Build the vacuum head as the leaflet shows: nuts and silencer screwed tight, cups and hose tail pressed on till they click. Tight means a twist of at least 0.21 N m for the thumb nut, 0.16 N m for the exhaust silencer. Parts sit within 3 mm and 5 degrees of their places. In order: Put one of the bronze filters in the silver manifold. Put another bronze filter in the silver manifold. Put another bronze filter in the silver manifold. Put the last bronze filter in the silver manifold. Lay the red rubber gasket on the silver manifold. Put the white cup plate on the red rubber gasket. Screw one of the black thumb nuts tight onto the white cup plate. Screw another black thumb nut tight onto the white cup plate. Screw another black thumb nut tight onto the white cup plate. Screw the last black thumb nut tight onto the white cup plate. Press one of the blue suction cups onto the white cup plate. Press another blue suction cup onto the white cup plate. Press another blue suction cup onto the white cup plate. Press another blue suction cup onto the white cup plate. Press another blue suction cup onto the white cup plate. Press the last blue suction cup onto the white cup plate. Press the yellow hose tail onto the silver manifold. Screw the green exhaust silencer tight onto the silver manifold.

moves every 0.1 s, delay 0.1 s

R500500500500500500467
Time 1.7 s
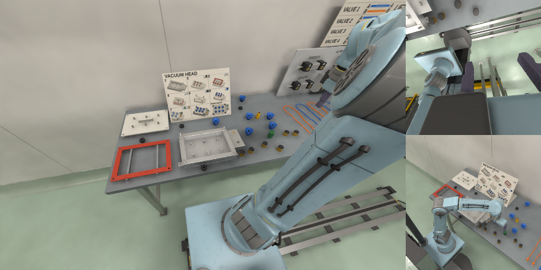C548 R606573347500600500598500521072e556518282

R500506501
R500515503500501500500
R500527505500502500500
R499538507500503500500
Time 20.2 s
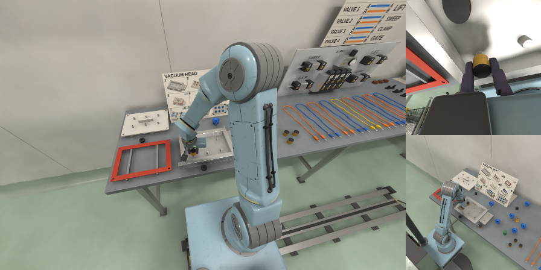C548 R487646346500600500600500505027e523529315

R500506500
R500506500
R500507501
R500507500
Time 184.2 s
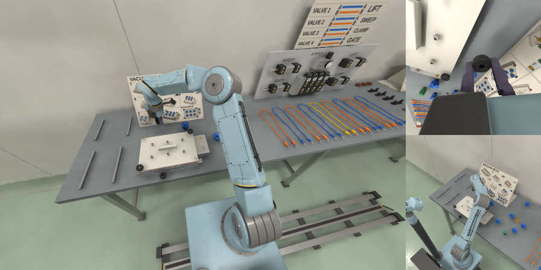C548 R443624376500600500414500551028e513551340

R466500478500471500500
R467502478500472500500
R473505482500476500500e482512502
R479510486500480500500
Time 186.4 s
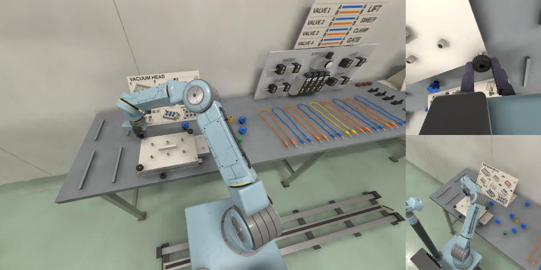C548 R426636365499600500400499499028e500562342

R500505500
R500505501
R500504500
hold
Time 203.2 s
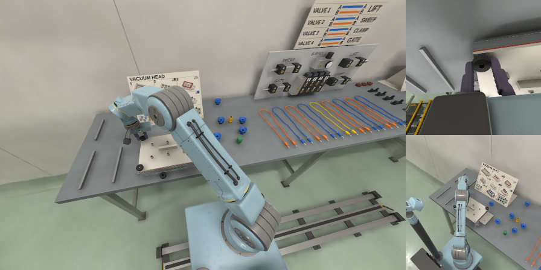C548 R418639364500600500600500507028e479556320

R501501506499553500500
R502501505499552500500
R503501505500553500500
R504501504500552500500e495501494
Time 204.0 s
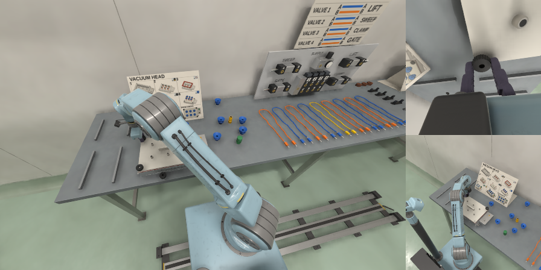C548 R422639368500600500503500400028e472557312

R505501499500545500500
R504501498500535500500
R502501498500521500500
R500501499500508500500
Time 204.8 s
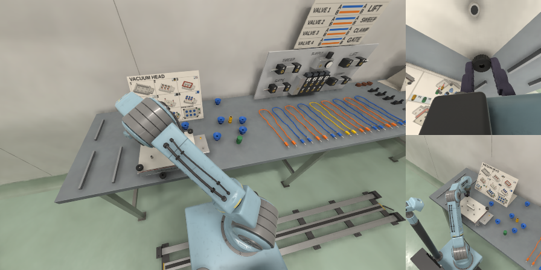C548 R424639368500600501449501414029e470557308

hold
hold
R499501499499497500500
R499501501499490500500
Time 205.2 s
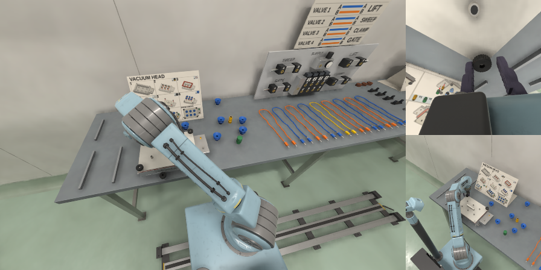C548 R424639368500600501449501414039e470557308

R498501503500481501500
R495501503500465501500
R494500502500452500500
R492500500500448500500
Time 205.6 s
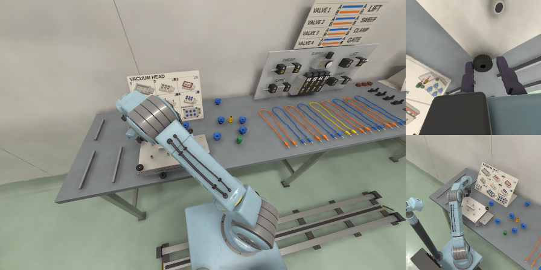C548 R422639369500600500498500400039e472558312

R492499498500449500500
R493499497500447500500
R494500495500447500500
R495500494500447500500
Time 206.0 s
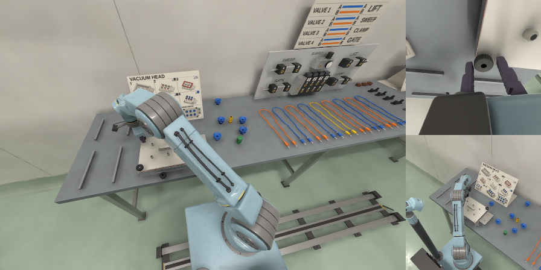C548 R419639367500600500570500428039e475558317

R496500493500448500500
R497500492500448501500
R499500492500448501500
R501500492500447500500
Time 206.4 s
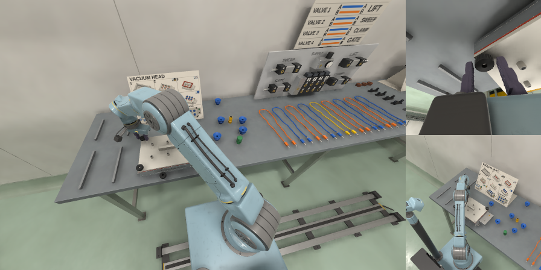C548 R417639364500600500600500501039e478557320

R502500492501448500500
R504500493501448500500
R506500494500447500500
R507500495500448500500
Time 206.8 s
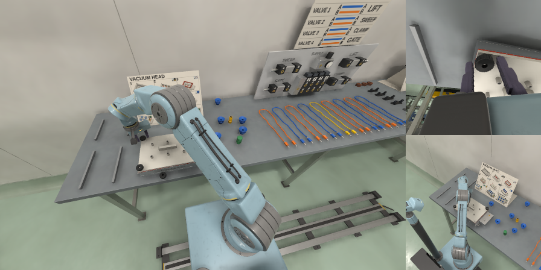C548 R419639361500600500569500573039e483555323

R507499496500448500500e515497512
R508499498500448500500
R509501500500447500500
R508501501500447500500
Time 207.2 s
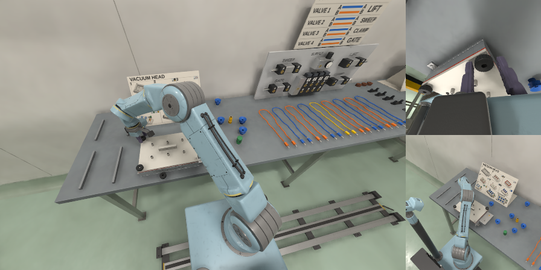C548 R422639360500600500505500600039e488555327

R508500503500448500500
R508500504500449501500
R506500505500450501500
R504500507500449500500
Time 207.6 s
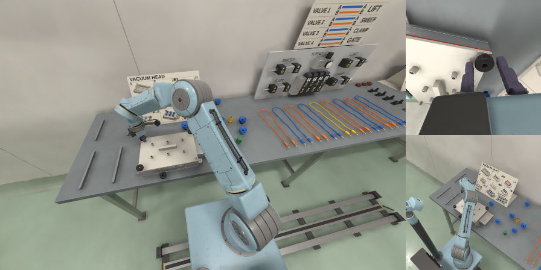C548 R426639362500600500425500567039e494556333

R503500507500452500500
R502500506500459500500
R500500505500468500500
R498501503500480500500
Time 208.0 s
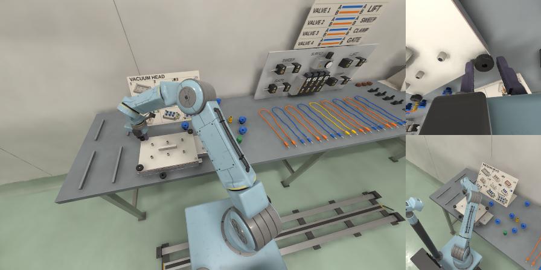C548 R426639364501600500401500511039e497558337

R498500502500489500483
R499499501500495500500
R499500500
R500500500
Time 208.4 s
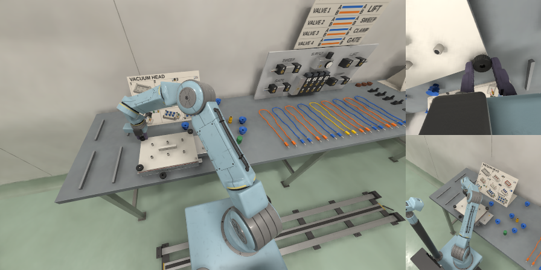C548 R426639365500600500400500500029e496559338

hold
hold
R500500500500502500490
R500500499500511500500
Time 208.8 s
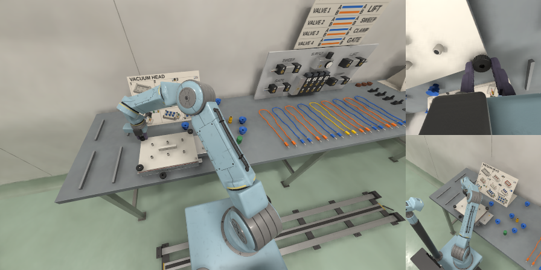C548 R426639365500600500400500501029e496559338

R500500497500522500500
R499500496500535500500
R498500495500545500500e496496493
R497500495500550500500
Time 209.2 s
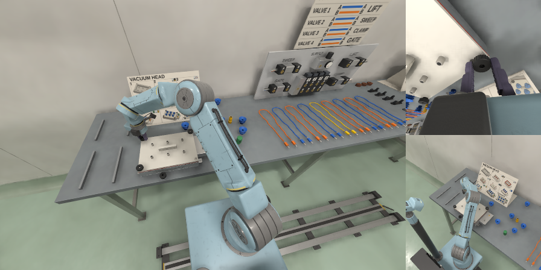C548 R425639363500600500413500549028e495557335

R496500495500550500500
R495500496500551500500
R495500497500551500500
R494500498500552500500
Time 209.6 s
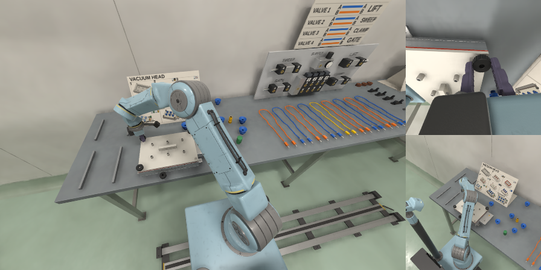C548 R424639361500600500462500593028e492555332

R494500499500553500500
R494500500499553500500
R494500501499553500500
R494500503499553500500
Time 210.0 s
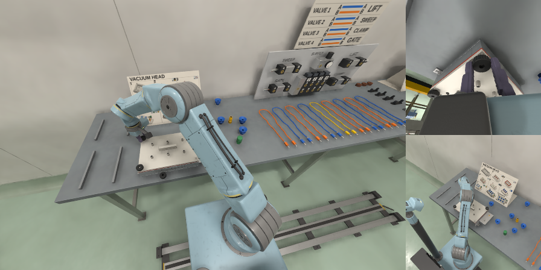C548 R420639361500600500550500587028e485555325

R495501503499552500500
R496501504499552500500
R497501505499552500500
R498501505499552500500
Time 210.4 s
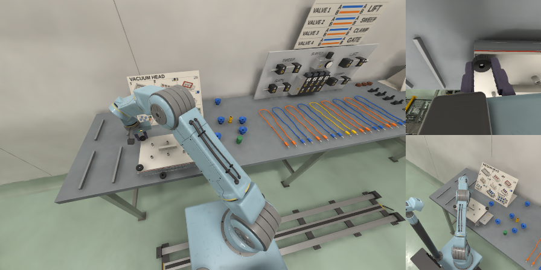C548 R419639363500600501594500534028e481555322

R499501506499552500500
R501501505499551500500e494502496
R502501505499552500500
R503501505499553500500
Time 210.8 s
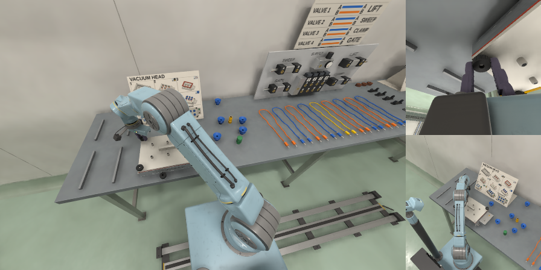C548 R419640366500600500585500447028e477557318

R504501504500552500500
R505501503500553500500
R505501502499552500500
R506501500499553500500
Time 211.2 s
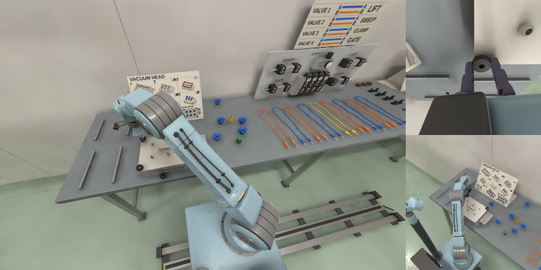C548 R421640368500600500522500402028e473557314

R506501499500553500500
R505501498499546500500
R503501498499533500500
R502501498499520500500
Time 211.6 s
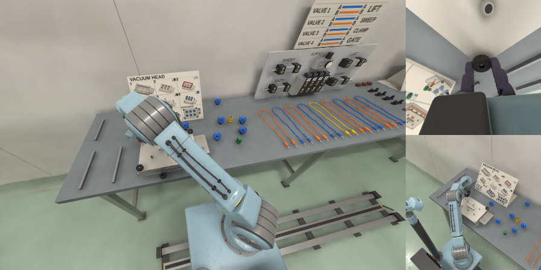C548 R423640368500600501456501410028e470557309

R500501499499508500500
hold
hold
R499501499500499500515
